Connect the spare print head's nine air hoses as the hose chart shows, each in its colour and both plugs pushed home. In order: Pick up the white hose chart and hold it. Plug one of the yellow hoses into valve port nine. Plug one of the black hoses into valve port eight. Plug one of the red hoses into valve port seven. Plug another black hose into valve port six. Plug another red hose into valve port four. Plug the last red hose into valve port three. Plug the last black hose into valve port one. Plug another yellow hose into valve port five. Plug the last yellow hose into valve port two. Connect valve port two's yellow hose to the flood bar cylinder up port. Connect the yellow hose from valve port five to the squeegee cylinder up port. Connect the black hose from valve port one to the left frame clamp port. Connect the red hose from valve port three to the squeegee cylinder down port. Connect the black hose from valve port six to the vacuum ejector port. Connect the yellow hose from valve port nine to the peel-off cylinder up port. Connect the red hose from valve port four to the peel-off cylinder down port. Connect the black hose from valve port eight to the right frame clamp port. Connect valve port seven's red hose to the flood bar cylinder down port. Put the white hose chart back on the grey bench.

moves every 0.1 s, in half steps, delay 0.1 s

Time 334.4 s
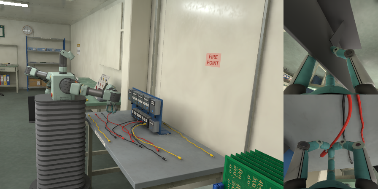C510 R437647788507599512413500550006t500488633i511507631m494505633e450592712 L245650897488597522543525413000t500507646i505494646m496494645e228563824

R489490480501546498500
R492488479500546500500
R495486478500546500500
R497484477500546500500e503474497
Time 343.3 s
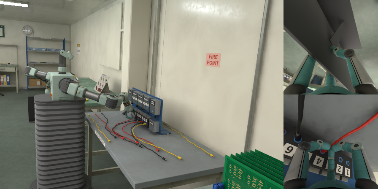C510 R489653771539590520450502587001t500490632i506507630m495505632e448599691 L244650897488597523543525413000t500507646i505494646m496494645e228563824

R513496501i483487483m522486477
R504498500t500511491i489490489m515490485
R503498499t500500497i501497498m500498495
Rt500491501i510503502m489505500
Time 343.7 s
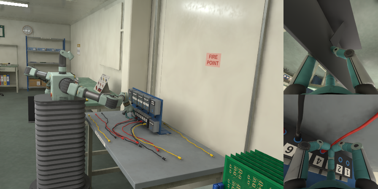C510 R489653770540590520450502587002t500490632i506507630m494504632e448599691 L245650897488597523543525413000t500507646i505494646m496494645e228563824

Rt500490501i512504504m488506501
Rt500491502i514504505m487506503
Rt500496500m495503501
Rt500500499i502500500
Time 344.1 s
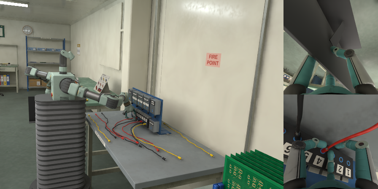C510 R489653771540589520451503587025t500479633i518510633m482510633e448599691 L245650897488597522543525413000t500507646i505494646m496494645e228563824

Rt500501500i498500500m501500500
hold
hold
R493480492
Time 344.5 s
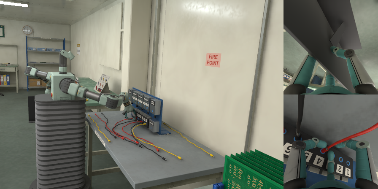C510 R489653771540589520451503587025t500480633i518510633m483510633e448599690 L245650897488597522543525413000t500507646i505494646m496494645e228563824

R482460487499500502500t500496500i504502500m496502500
R463444479498500505500t500495500
R444438473497500512500
R423436467494496519500m498501500
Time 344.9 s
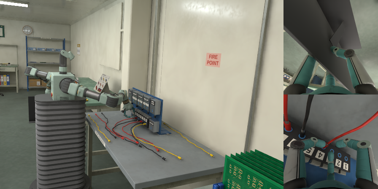C510 R485646769539590519451502587032t500476633i520512633m480512633e449596689 L245650897488597522542525413000t500507646i505494646m496494645e228563824

R404436470492492523500
R394446487490480522500
R392460511490468517500
R401476530492460514500
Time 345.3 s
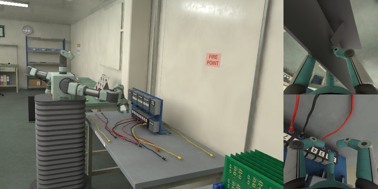C510 R467636766525595518442500582034t500475633i521512633m478513633e450585685 L245650897488597523543525413000t500507646i505494646m496494645e228563824

R409486542493456510500
R417490548495454506500
R418492551496454505500
R420494552496454505500
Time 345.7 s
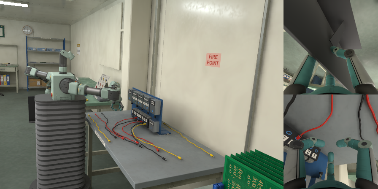C510 R453634773517597519425500566034t500475633i521512633m478513633e451583691 L245650897488597522543525413000t500507646i505494646m496494645e228563824

R420494552496454505500
R421494550497454503500
R421494550497454503500e499504574
R421494550495454502500e497504580
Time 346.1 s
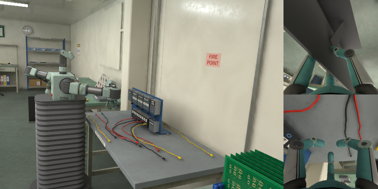C510 R439634783510597520410500543034t500475633i521512633m478513633e452583701 L245650897488597522543525413000t500507646i505494646m496494645e228563824

R420494552495452502500e495508579
R420494552495454502500
R420494552495454502500
R420494552495454502500
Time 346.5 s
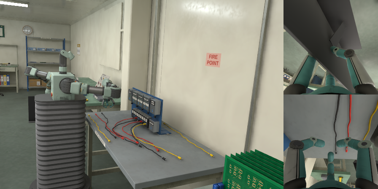C510 R425633792503598518401500517034t500475633i521512633m478513633e451583715 L245650897488597522543525413000t500507646i505494646m496494645e228563824

R420492552496454500500
R420494552496454500500
R421494550496454500500
R421494550496454500500e466506590
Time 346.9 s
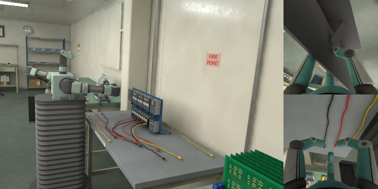C510 R410632803498599515401500485034t500475633i521512633m478513633e447582734 L245650897488597522543525413000t500507646i505494646m496494645e228563824

R421494548496456498500e462506588
R430494543496460498500e461508581
R442494535498468499500e466502566
R462494520498480499500
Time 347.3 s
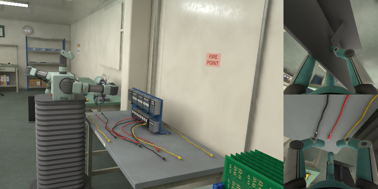C510 R398632810495599511407500464034t500475633i521512633m478513633e442583745 L245650897488597522543525413000t500507646i505494646m496494645e228563824

R481496507500490500500
hold
hold
hold
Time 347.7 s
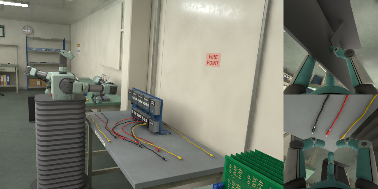C510 R395632812495599510409500458034t500475633i521512633m478513633e439583750 L245650897488597522543525413000t500507646i505494646m496494645e228563824

hold
R499516497
R500540496500498500500
R501570492
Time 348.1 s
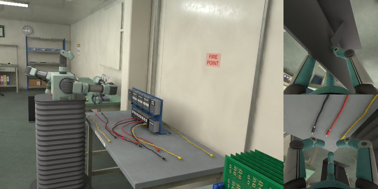C510 R395634812495599510409499458034t500475633i521512633m478513633e439585749 L245650897488597522543525413000t500507646i505494646m496494645e228563824

R502592490503496499500
R502606490503496499500e486602483
R500606491e479606484
R499592493
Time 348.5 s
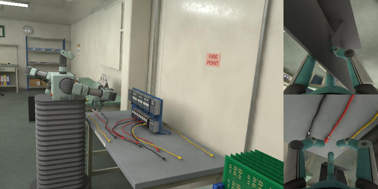C510 R395652811494599511410500456034t500475633i521512633m478513633e437601746 L245650897488597522543525413000t500507646i505494646m496494645e228563824

R498572495
R499552497
R499538497
R500522496
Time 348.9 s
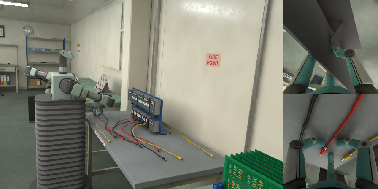C510 R395662811495599511410500455034t500475633i521512633m478513633e435609745 L245650897488597522543525413000t500507646i505494646m496494645e228563824

hold
Rt500506500i498499502m504497500
R501508498
Rm505497500
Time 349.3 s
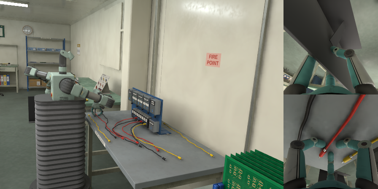C510 R395663811495599511411500455028t500478632i519511630m480511633e435611744 L245650897488597523543525413000t500507646i505494646m496494645e228563824

Rt500503501i499499503m505498500
Ri499499503m505498500
Rt500502501i499499503m505498500
Rt500502501i499499503m504497500
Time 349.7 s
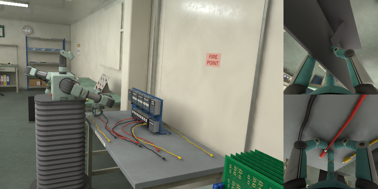C510 R395663811495599511410500455019t500483632i515509630m486509633e435611745 L245650897488597522543525413000t500507646i505494646m496494645e228563824

Rt500503501i499499503m504497500
Rt500503501i499499503m504497500
Rt500503501i499499503m504498500
Rt500503501i498499502m502499500
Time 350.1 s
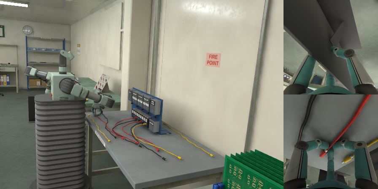C510 R395663811495599511410500455011t500486632i512508630m490506632e435611745 L245650897488597522543525413000t500507646i505494646m496494645e228563824

Rt500503501i498499502m499500500
Rt500504501i498498502m499500500
Rt500499501i498498502
Rt500499500i501500501m501498499
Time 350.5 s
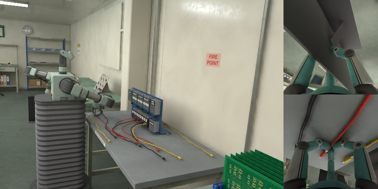C510 R395663811495599511410500455009t500488632i511507631m490507633e435611745 L245650897488597522543525413000t500507646i505494646m496494645e228563824

Rt500503498i497498498m505496496
Rt500507496i494496496m509494493
Rt500508496i491495495m511493492
Rm509493493
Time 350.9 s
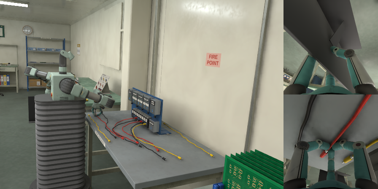C510 R395663811495599511410501455006t500488631i510507629m493506631e435611745 L245650897488597522543525413000t500507646i505494646m496494645e228563824

Ri493495496
R498500495
R498492495
R498482495
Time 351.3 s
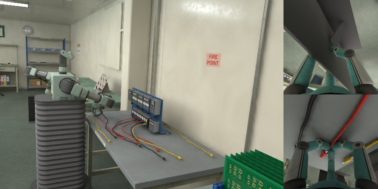C510 R395663811495599511410501455005t500488631i510506629m494506631e435611744 L245650897488597522543525413000t500507646i505494646m496494645e228563824

R500472496
R501462494t500505498i496497498m504495497
R501454492t500503499i498498499m502497498
R503446488i498498499
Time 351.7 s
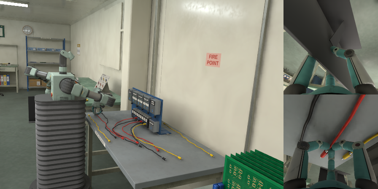C510 R395658811495599511410500455005t500488632i510507631m494506632e436606745 L245650897488597522543525413000t500507646i505494646m496494645e228563824

R507438485e514454502
R507446485t500504498
hold
hold
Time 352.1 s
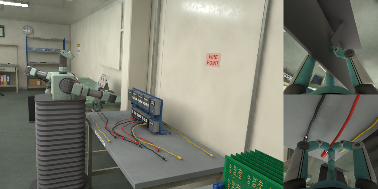C510 R396650809495599511410500456005t500488632i510507631m494506632e439601745 L245650897488597522543525413000t500507646i505494646m496494645e228563824

hold
hold
hold
hold
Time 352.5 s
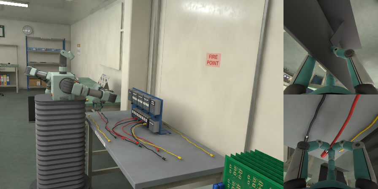C510 R396649809495599511410500456005t500488632i510507631m494506632e439600744 L245650897488597522543525413000t500507646i505494646m496494645e228563824

hold
hold
hold
hold
hold
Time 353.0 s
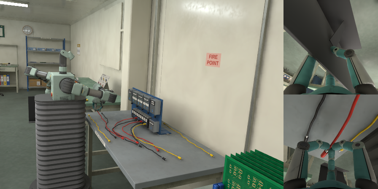C510 R396649809495599511410500456005t500488632i510507631m494506632e439600744 L245650897488597522543525413000t500507646i505494646m496494645e228563824

hold
hold
R509488489500506500500
R522480481500514500500
R538470473500526500500
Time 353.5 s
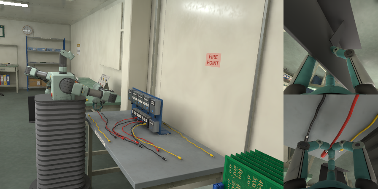C510 R397649808495599511410500457005t500488632i510507631m494506632e439599744 L245650897488597522543525413000t500507646i505494646m496494645e228563824

R551462466502534501500
R559458461502542501500
R563456458500544500500
R565460459500544500500
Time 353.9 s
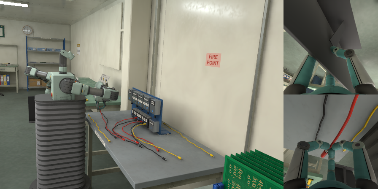C510 R406643803497599512403500476005t500488632i510507631m494506632e444593737 L245650897488597522543525413000t500507646i505494646m496494645e228563824

R563464458500544500500
R563470458500544500500e519470447
R565476459500546500500
R565482457500546500500
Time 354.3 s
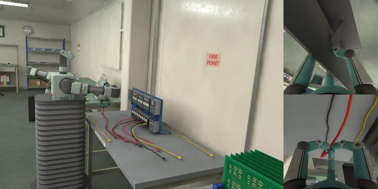C510 R417637797500599513400500503005t500488632i510507631m494506632e448585728 L245650897488597522543525413000t500507646i505494646m496494645e228563824

R565486457500546500500
R564490456500544500500
R563494458500544500500
R565498459501544498500
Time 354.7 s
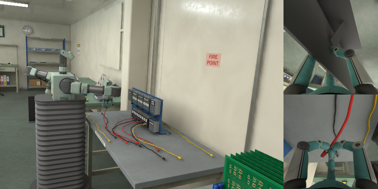C510 R430635789504599512406500533005t500488632i510507631m494506631e451581715 L245650897488597522543525413000t500507646i505494646m496494645e228563824

R565500459501546498500
R565502459501546498500
R565504459500544500500
R565508459500544500500
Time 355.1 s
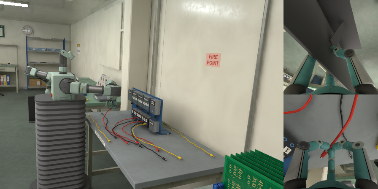C510 R440636783507599511416500554005t500488632i510507631m494506631e452580709 L245650897488597522543525413000t500507646i505494646m496494645e228563824

R564510456500544500500e500508461
R564514456501546498500
R565518459501544498500
R568522461501544498500
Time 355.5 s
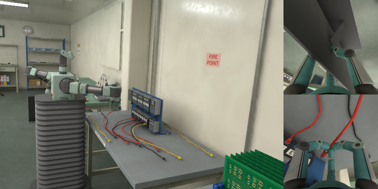C510 R451638776510599509434500575005t500488632i510507631m494506631e452580702 L245650897488597522543525413000t500507646i505494646m496494645e228563824

R570528466500542500500
R571532475500536500500
R568534485501528498500
R564538498501518498500
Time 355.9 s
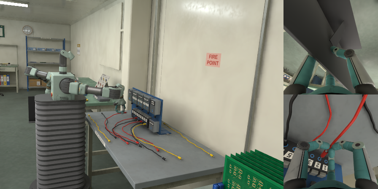C510 R463643772512599506453500588005t500488632i510507631m494506631e452582698 L245650897488597522543525413000t500507646i505494646m496494645e228563824

R559540509
R552538517
R544534515t500505498i497497498m503495497
R528520510t500504498i498497499m502496498
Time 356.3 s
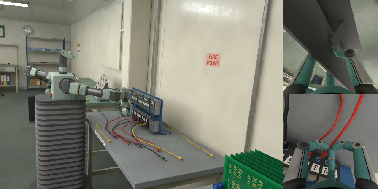C510 R473650773512599505458501591005t500488632i510507631m494506631e451587701 L245650897488597522543525413000t500507646i505494646m496494645e228563824

hold
hold
Ri497497498m503496497
hold
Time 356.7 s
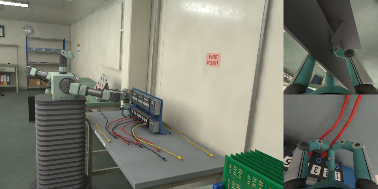C510 R476652775513599505458501591005t500488633i510507631m494506632e451590703 L245650897488597522543525413000t500507646i505494646m496494645e228563824

hold
hold
hold
hold
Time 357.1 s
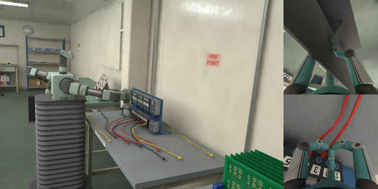C510 R476652775513599505458501591005t500488633i509507631m494506632e451590703 L245650897488597522543525413000t500507646i505494646m496494645e228563824

R500498496
hold
hold
hold
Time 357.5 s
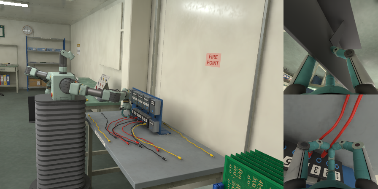C510 R476652775513599505458501591005t500488633i509507631m494506632e451590703 L245650897488597522543525413000t500507646i505494646m496494645e228563824

hold
R507498499502500501500
R513496501
R518496504
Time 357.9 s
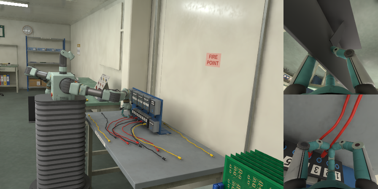C510 R477652775513599506458500591005t500488633i509507631m494506632e451590703 L245650897488597522543525413000t500507646i505494646m496494645e228563824

R518496504502498501500
R516498503
R512498503
R510500502500500500500
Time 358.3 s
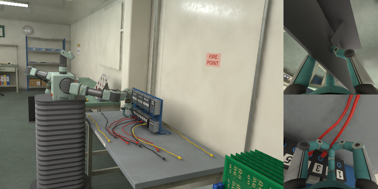C510 R480652776512599506457499590005t500488633i509507631m494506632e451590705 L245650897488597522543525413000t500507646i505494646m496494645e228563824

R510500502
R508502501
R507500503
R507500503
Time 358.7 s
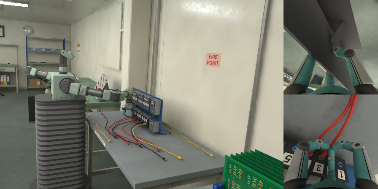C510 R481653777512599506458500591005t500488633i509507631m494506632e451590706 L245650897488597522543525413000t500507646i505494646m496494645e228563824

R510498502
R513496501t500505497i496497497m504495496
R513496499t500506497i495496497m505495496
Rt500507496i494495496m506494495
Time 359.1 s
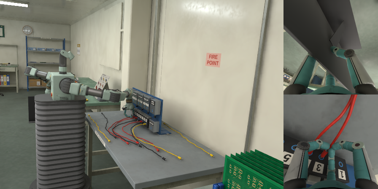C510 R482653778512599506458500591004t500488633i509507631m495506632e451591708 L245650897488597522543525413000t500507646i505494646m496494645e228563824

Rt500508495i493495495m507494494
R505496498t500509495i492494494m508493493
Rt500509494i491494493
hold
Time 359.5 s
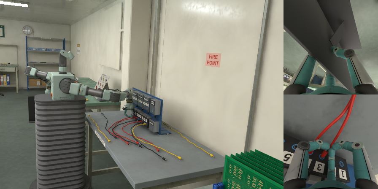C510 R483653778512599506458500591003t500489633i509506631m496506631e451591708 L245650897488597522543525413000t500507646i505494646m496494645e228563824

hold
R505498498505500489500t500513491i486490488m513489487
R505498498510500478500t500518486i480487481m518486480
R506498496513500471500m518486480
R506496496515500467500t500518486i480487481
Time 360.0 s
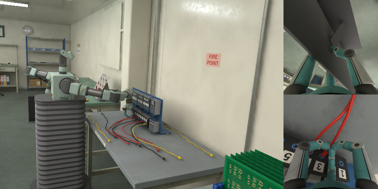C510 R483653778517598508457500590002t500490632i509506631m497505631e451591706 L245650897488597522543525413000t500507646i505494646m496494645e228563824

R507496499517500468500
R507498499517500468500
R511498500512500477500
R513496501t500518486
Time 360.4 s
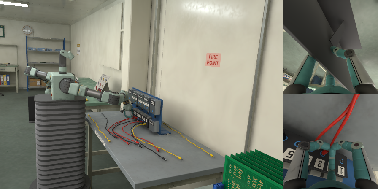C510 R483653778534592516457500590001t500490632i509505631m498505630e450595699 L245650897488597523543525413000t500507646i505494646m496494645e228563824

R516496503
R519496502
R521496503
R523494504t500517487i481488483m516487482
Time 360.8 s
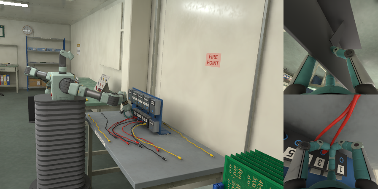C510 R484653778539590519457500590001t500490632i509505631m498506630e450596698 L245650897488597523543525413000t500507646i505494646m496494645e228563824

R523494504i481489483m515487483
Rm516486482
Rt500518486i480488481m516486481
Ri479488481
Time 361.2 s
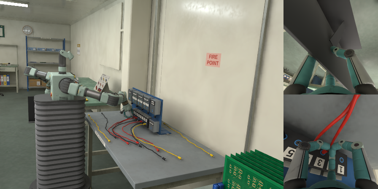C510 R484653779539590519457499590002t500490632i509505631m498506630e450596698 L245650897488597523543525413000t500507646i505494646m496494645e228563824

Rm517486481
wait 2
R523494502
R524494500
R527492499
R528492497
R526496496
